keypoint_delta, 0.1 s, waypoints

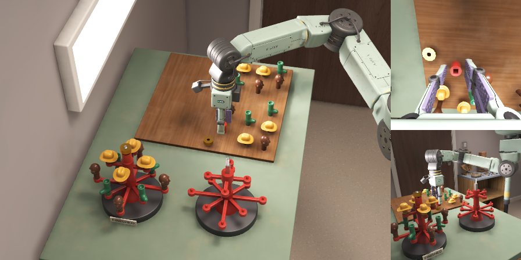R 55 1276 1289, 0 100 0, 19 0 98, 39. Base. Camera 1320, -1 71 70, 100 2 0

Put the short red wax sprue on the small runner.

R500500500507500539492500462 B500500500
